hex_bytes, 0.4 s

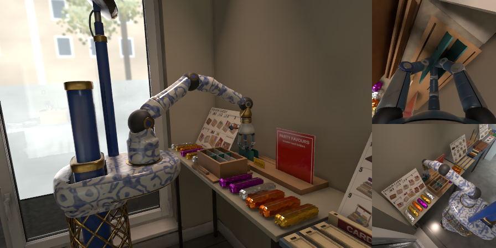R 315 371 1189, 0 100 0, 92 0 38, 1, tips 0 -11 146, 6 4 146, -7 4 146. Base. Camera 449, -1 18 98, 100 5 0

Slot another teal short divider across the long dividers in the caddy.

7FE802792800800800CAA8008947807547A37368AC7A3746800800800
